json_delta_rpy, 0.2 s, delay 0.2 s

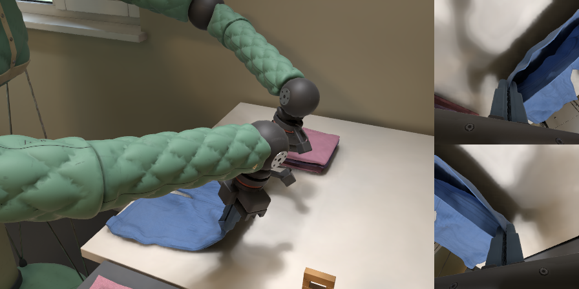R 745 -100 74, -32 6 -95, 67 -69 -27, 3. L 783 138 75, -32 5 -95, -86 -44 27, 2. Base. Camera 903 -763 622, -23 85 -47, 96 26 0

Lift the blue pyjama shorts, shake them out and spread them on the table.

{"right": {"position": {"x": 28.8, "y": -4.0, "z": -14.0}, "rotation": {"roll": 0.2, "pitch": 0.5, "yaw": 0.3}, "grip": 0.05}, "left": {"position": {"x": 29.1, "y": -4.8, "z": -14.1}, "rotation": {"roll": 0.2, "pitch": 1.1, "yaw": 0.1}, "grip": 0.00}}
